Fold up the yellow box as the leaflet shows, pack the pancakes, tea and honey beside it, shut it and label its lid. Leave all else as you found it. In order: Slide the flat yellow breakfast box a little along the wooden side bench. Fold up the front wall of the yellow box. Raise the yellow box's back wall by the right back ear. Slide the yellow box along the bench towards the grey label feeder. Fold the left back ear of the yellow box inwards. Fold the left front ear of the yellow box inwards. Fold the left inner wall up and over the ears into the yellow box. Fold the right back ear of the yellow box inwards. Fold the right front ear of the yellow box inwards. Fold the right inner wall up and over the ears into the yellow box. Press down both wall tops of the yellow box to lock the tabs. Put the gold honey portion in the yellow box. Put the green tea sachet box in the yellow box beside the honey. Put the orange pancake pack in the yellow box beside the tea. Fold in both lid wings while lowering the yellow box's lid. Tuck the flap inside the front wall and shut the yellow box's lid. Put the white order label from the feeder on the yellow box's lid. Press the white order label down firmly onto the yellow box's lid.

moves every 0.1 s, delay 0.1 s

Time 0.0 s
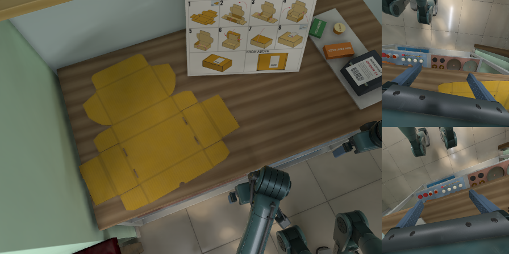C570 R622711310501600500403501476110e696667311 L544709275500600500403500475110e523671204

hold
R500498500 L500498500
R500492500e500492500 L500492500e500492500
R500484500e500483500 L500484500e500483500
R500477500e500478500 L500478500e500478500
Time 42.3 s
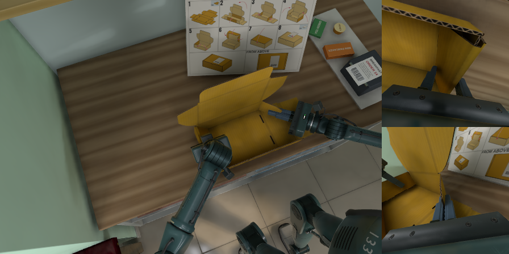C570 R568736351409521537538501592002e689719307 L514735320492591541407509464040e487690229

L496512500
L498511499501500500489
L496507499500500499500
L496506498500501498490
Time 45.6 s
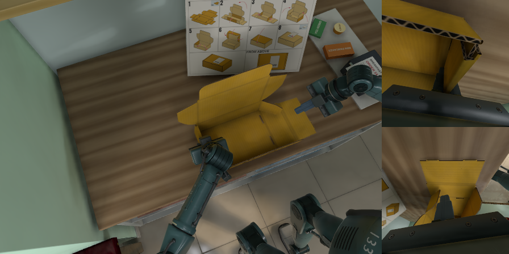C570 R589726347451587490544514411000e683701326 L511739319485589542407501464008e488692228

R496504507471540493500
R493506511472541498500
R490508514472542501500
R489509515472542502500
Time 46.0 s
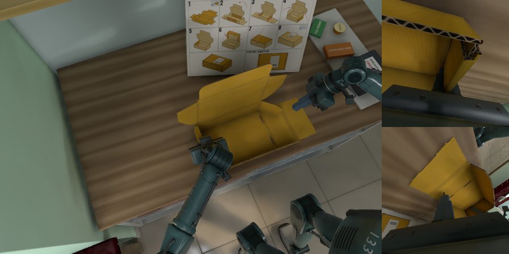C570 R587728350449584482485471405000e678703327 L511739319485589542407501464008e488692228

R489509516471541502500
R488508516470539502500
R482508512471534502500
R477507505475527501500
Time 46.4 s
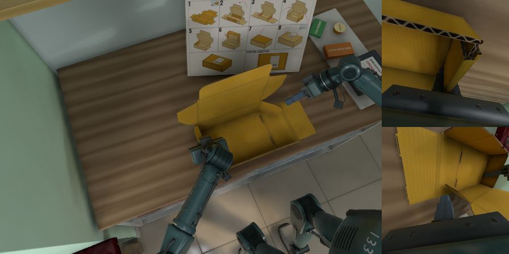C570 R582731356436575482441437450000e676708324 L511739319485589542407501464008e488692228

R484504491484514500500
R493501478493503499500
R491499470502503499500e510505493
R483500468509507499500
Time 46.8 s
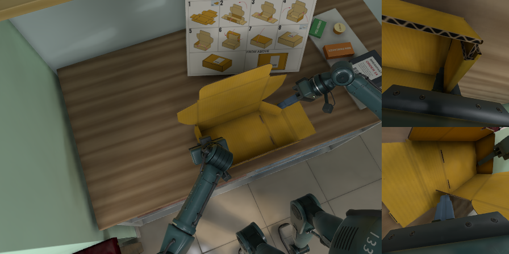C570 R576732351433571479433430475000e672712322 L511739319485589542407501464008e488692228

R476500471512509499500
R470500478512510500500
R469500487512510501500
R470501495512510502500
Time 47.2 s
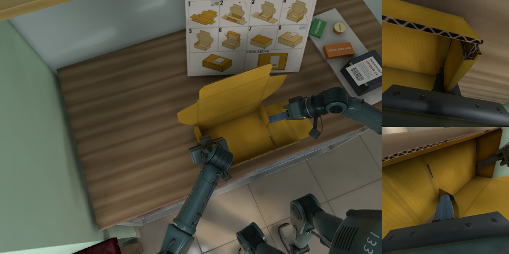C570 R565732339432573502429435472000e672716318 L511739319485589542407501464008e488692228

R471500503510509503500
R473501508508508503500
R477501512506505502500
R481501513503503501500
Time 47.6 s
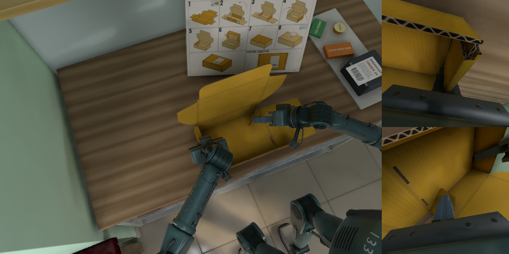C570 R553733341430569521429436472000e662720315 L511739319485589542407501464008e488692228

R489500509
R498500502500499500500
R516500492496496499500
R531500485492493497500
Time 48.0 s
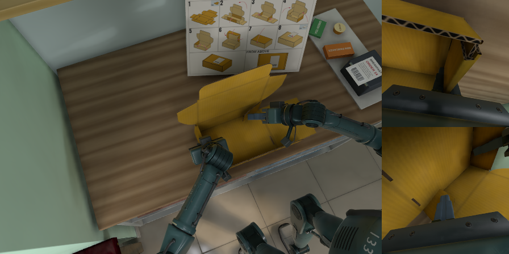C570 R550732343430568522429436472000e657719316 L511739319485589542407501464008e488692228

R539501490490491496500
R540501500490491496500
R539501514491492497500
R537501520492493497500
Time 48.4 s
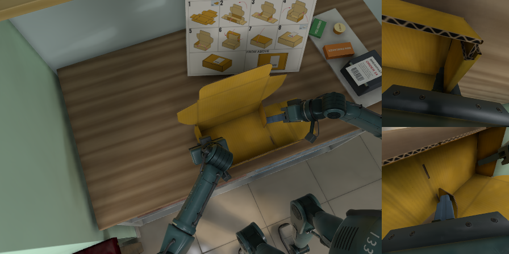C570 R567732340432574504429436472000e670717317 L511739319485589542407501464008e488692228

R537502506494494496500
R538503486495495496500
R540505476495495496500
R538505474495495495500
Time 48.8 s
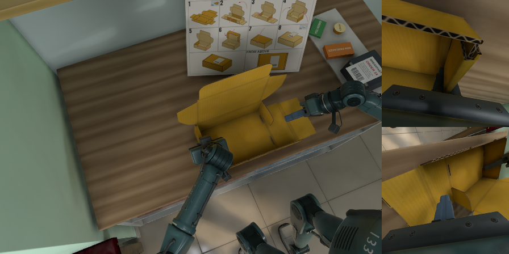C570 R584733340436577491428437472000e683712318 L511739319485589542407501464008e488692228

R532504469495495495500
R526504463495496495500
R519504459496496495500
R510503459497497495500
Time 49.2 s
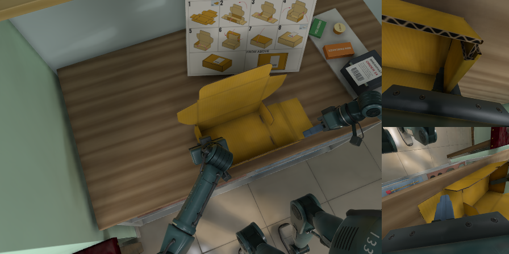C570 R597734326443580482425440471000e696709313 L511739319485589542407501464008e488692228

R489502468498498496500
R471502482
R475500507501499495500
R488499530503500492500
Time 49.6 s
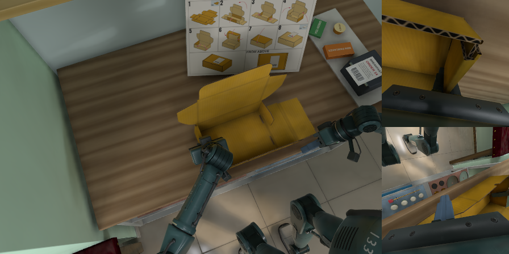C570 R592735315447582479423443470000e693712312 L511739319485589542407501464008e488692228

R488498538502500494500
R480498534
R471498526
R464499519
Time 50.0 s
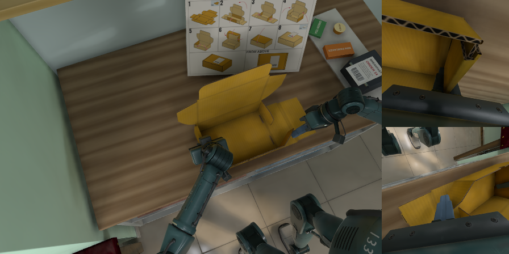C570 R585734329454586481419450469000e680711320 L511739319484589542407501463008e488692228

R461499508
R463500498
R468500490
R473501485
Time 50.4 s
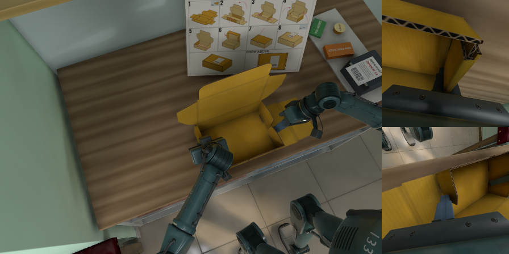C570 R569734331454587481419450468000e664711323 L511739319484589542407501463008e488692228

R479501481
R484501478
R489501476
R493501477
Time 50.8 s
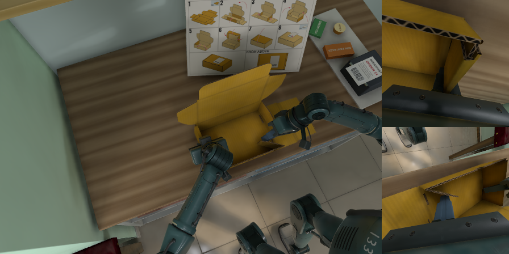C570 R561734322453587482419450468000e656713322 L511739319484589542407501463008e488692228

R497501486
hold
hold
hold
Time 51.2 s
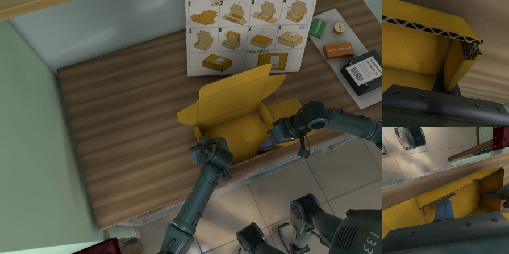C570 R560734317453586482419450468000e655714321 L511739319484589542407501463008e488692228

hold
hold
R499502501
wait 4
R501500504501500500500
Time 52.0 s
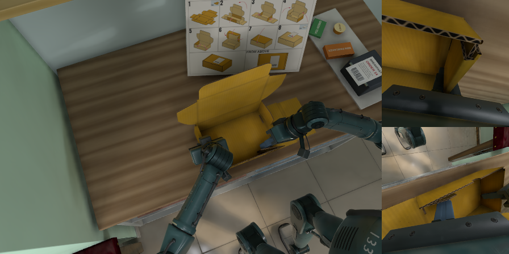C570 R560735317453586482419450468000e655714321 L511739319484589542407501463008e488692228

R506498519503502501500
R512495534506504502500
R522494534507505502500
R530495526507505503500
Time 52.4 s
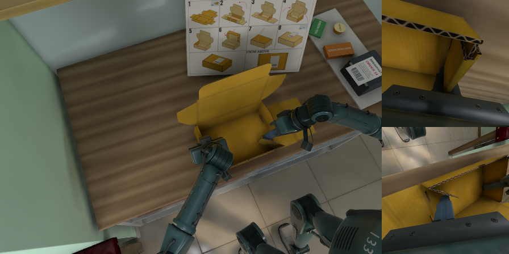C570 R563733327451586489419450468000e658713322 L511739319484589542407501463008e488692228

R538497515507504503500
R543497507507504503500
R548497506505503503500e556491490
R551497508501502504500
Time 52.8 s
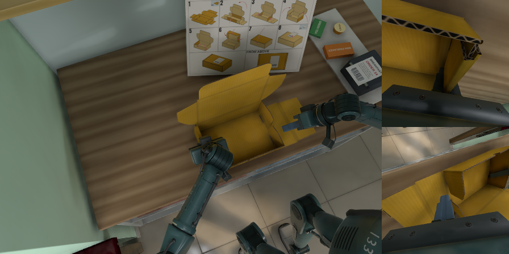C570 R581731332446584501420449468000e676712321 L511739319484589542407501464008e488692228

R552497509499501504500
R552497509499501504500
R552498510499501505500
R548498509500500504500
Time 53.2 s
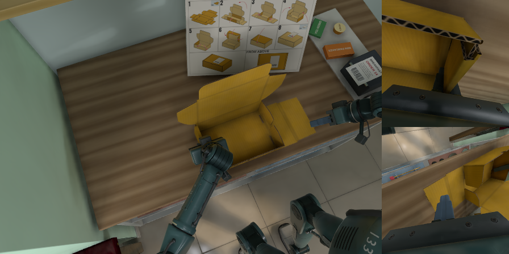C570 R604730336441581502423444470000e703703313 L511739319484589542407501464008e488692228

R530499506500500502500
hold
R500501501
hold
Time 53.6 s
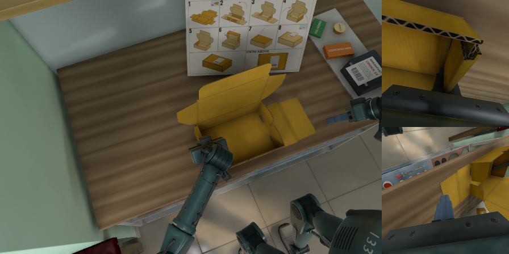C570 R614729338438579502425441470000e717692307 L511739319484589542407501464008e488692228

hold
L498505498
R500502501 L498502498498500502500
R499509501499499502500 L498501498499500499500
R497516499497499503500 L498501498500500496500
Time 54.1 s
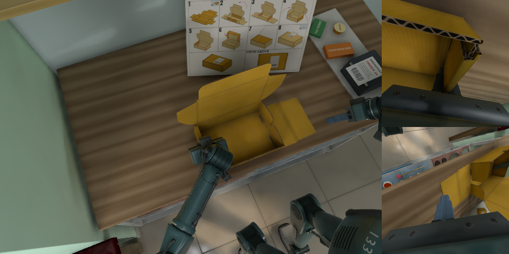C570 R614730339438578501425441470000e717692307 L510739319485589542407501464008e488692228

R496520498496499504500 L499501499501500494500
R494519498497499504500 L499501500501500494500
R485513494 L500501500501500496500
R476503492 L500501500500500499500
